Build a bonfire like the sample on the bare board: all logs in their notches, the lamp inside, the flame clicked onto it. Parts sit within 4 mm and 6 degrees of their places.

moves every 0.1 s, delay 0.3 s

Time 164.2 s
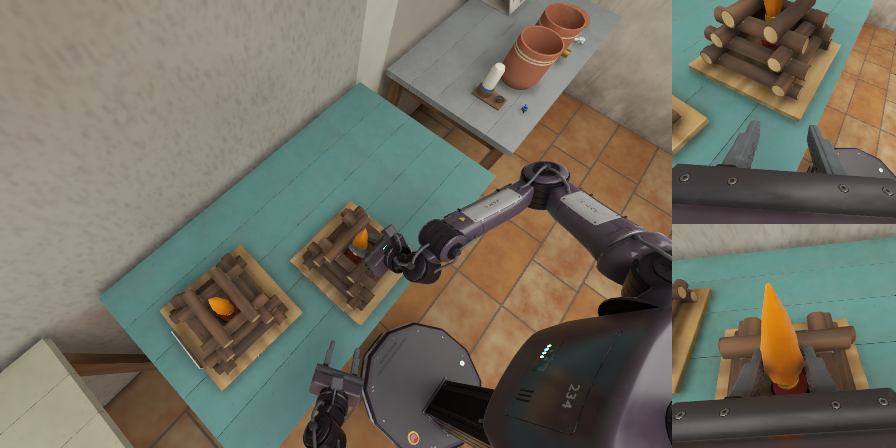C567 R531707324444564552568500574040e634653341 L522716257524560577595500470052e517635139

R502506499
R501504500
R501502500
hold
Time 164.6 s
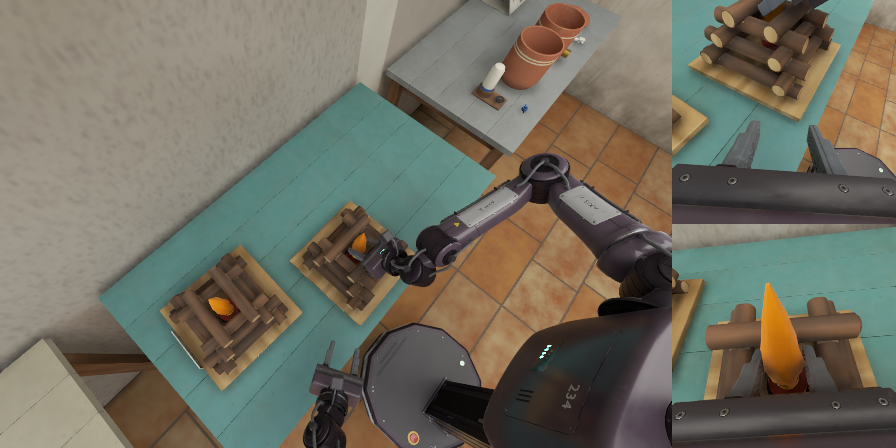C567 R531714324444565552568500573040e632650342 L522716257524560577595500470052e517635139

hold
R502503500
R502507501
R501509500
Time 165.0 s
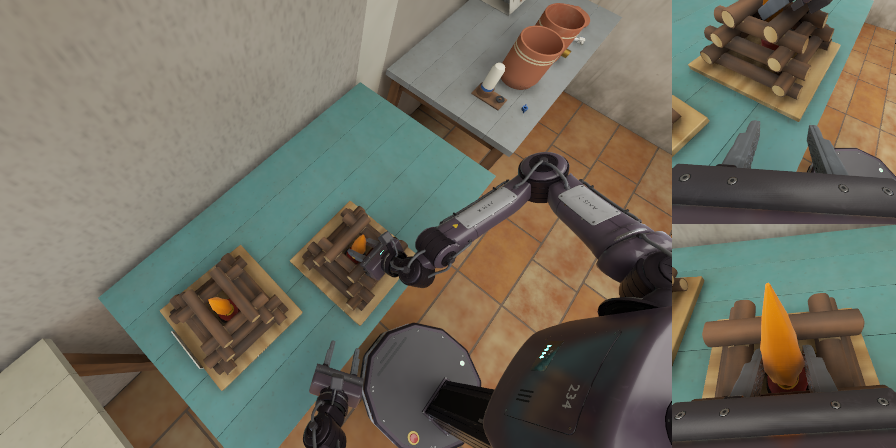C567 R531715324444564552568500574040e631650342 L522716257524560577595500470052e517635139

R501511501
R501512501
R502510500
R502505500
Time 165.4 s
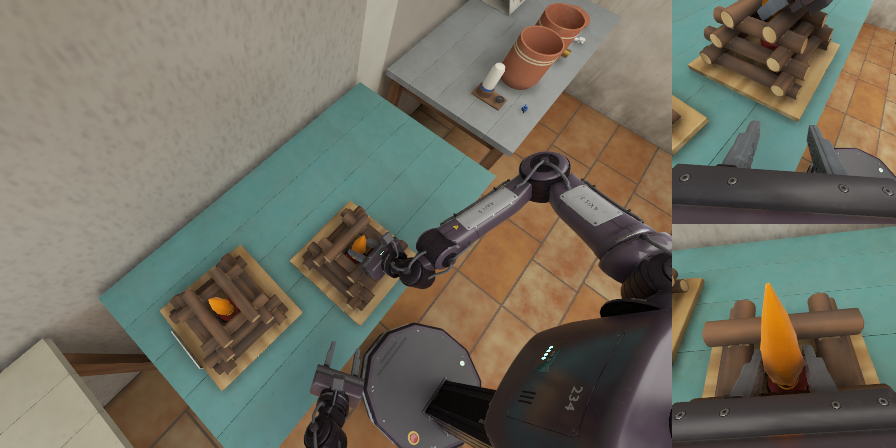C567 R531715324443563552568500573040e631649342 L522716256524560577595500470052e517635139

R502499500
R502496500
R502495500
R502495499
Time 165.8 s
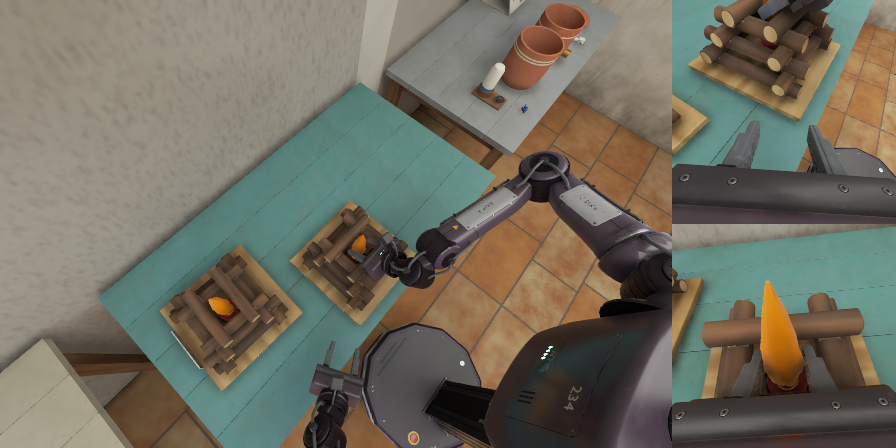C567 R531715324443564552568500573040e631649342 L522716257524560577595500470052e517636139

hold
hold
hold
R501502500
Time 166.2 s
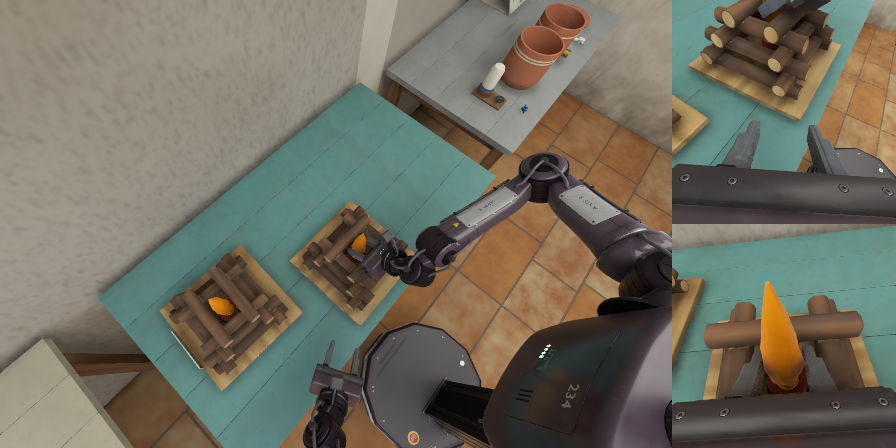C567 R531714324444564552568500574040e632650342 L522716257524560577595500470052e517635139

R501504500500500500510
hold
R502500500
hold
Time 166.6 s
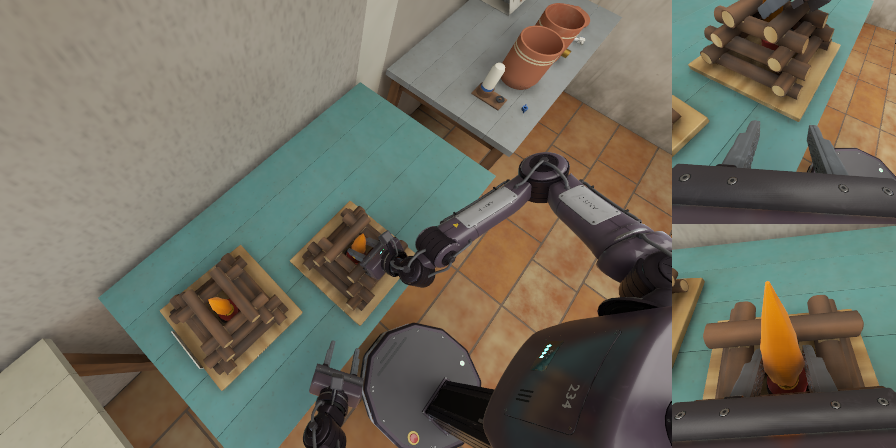C567 R531715324444564552568500574040e632650342 L522716257524560577595500470052e517635139

hold
R503497498
R506492496 L501499500500500500540
R510485491 L502499500500500500540
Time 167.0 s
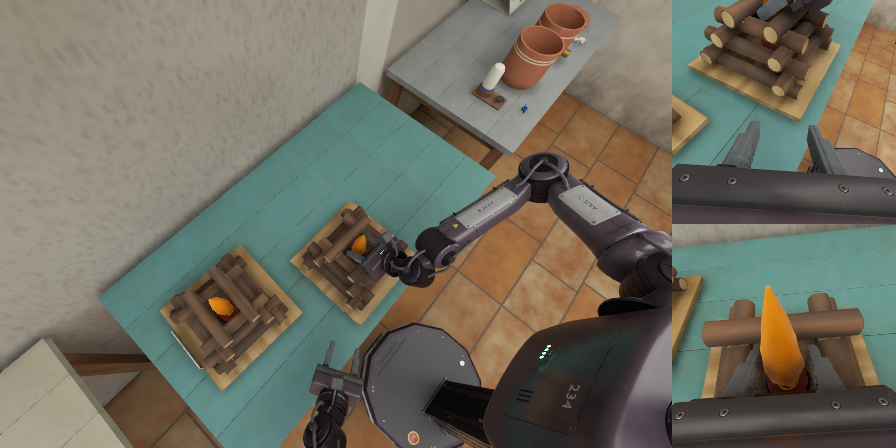C567 R531715324444565552568500574050e631649342 L522716257524560577595500470052e517635139

R514479485500500500540 L502499500500500500540
R520474479500500500540 L502499500500500501540
R524470476500500500540 L501499499500500501540
R526469475501500500540 L501499499500500500534
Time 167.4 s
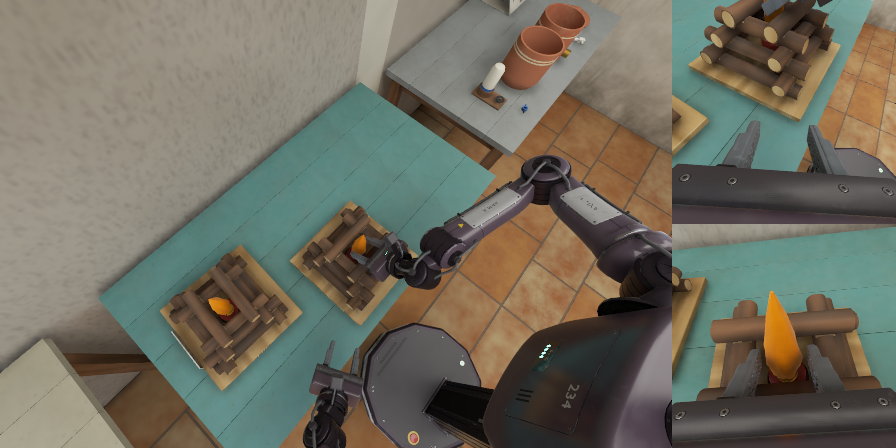C567 R534711321444565552568500574050e634651342 L522716257524560577595500470054e517635139

R528469475501500500540e527545462
R524473478501500500537e522532468
R518480484e511520477
R510488491500501501500e504511487
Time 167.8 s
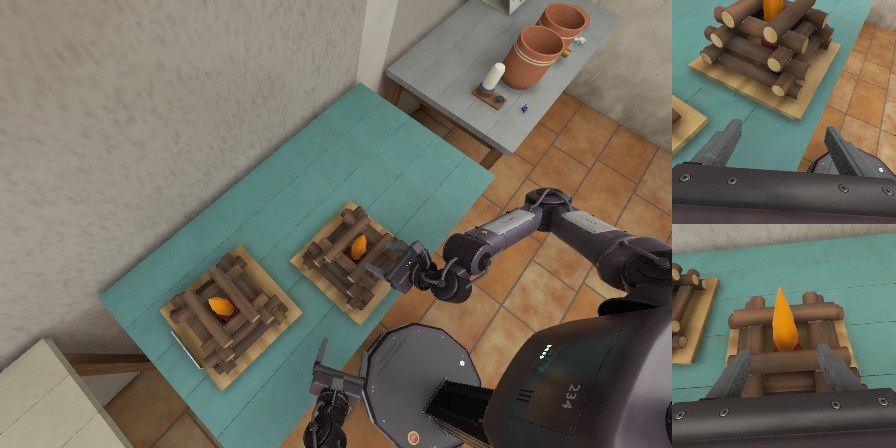C567 R545698311443565551567500574080e644669332 L522716256524560577595500470092e517635139

Re501503496
R501499500500500500500
R501500500
hold
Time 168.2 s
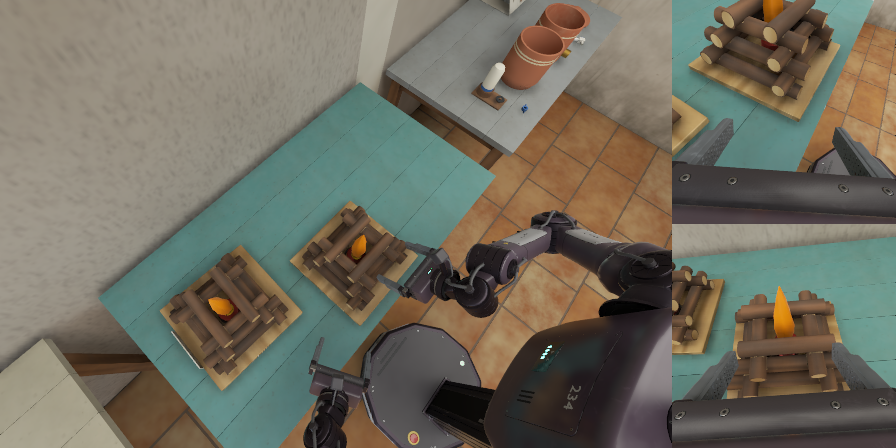C567 R551690306443564552568500574109e652679321 L522716256524560577595500470110e517635139

hold
L502500500
hold
hold
hold
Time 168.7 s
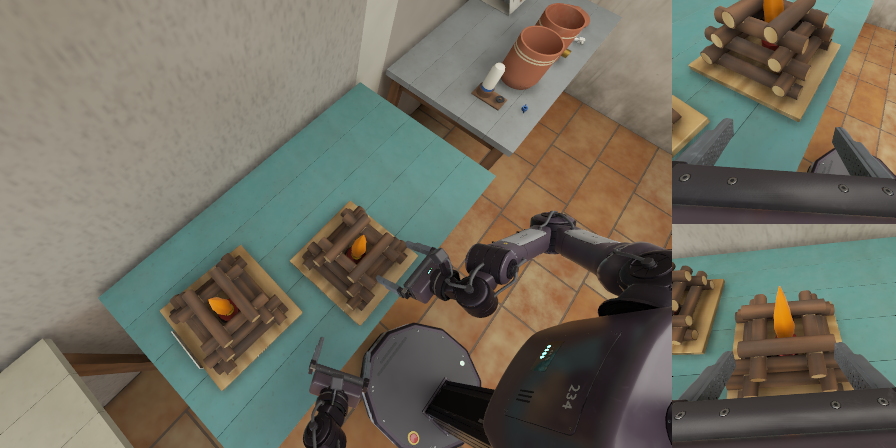C567 R551690306444564552567500574109e652680321 L522716257524560577595500470110e517635139

hold
hold
hold
hold
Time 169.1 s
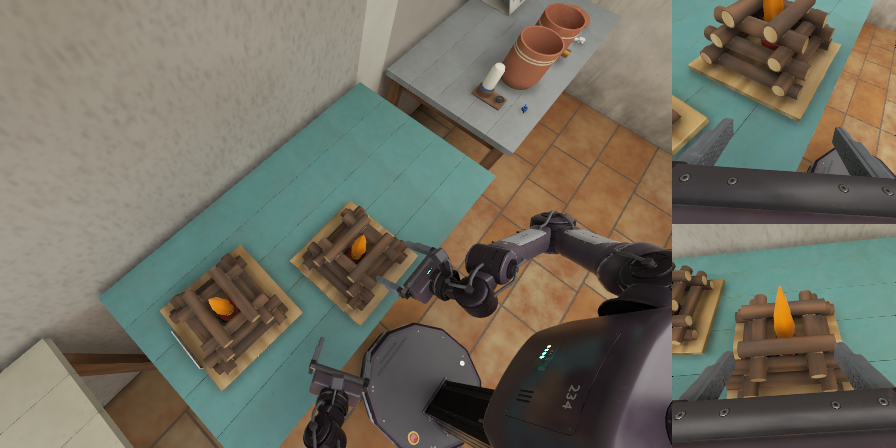C567 R551690306444564552567500574109e652680321 L522716257524560577595500470110e517635139

hold
hold
hold
hold
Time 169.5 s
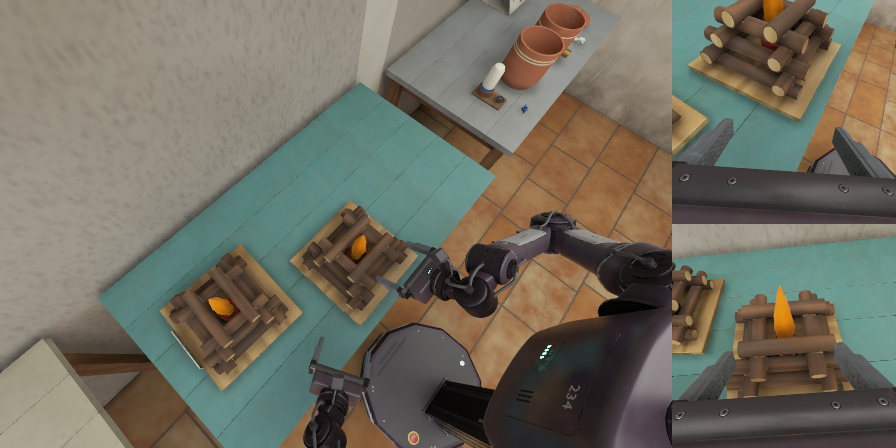C567 R551690306444564552567500574109e652680321 L522716257524560577595500470110e517635139

done
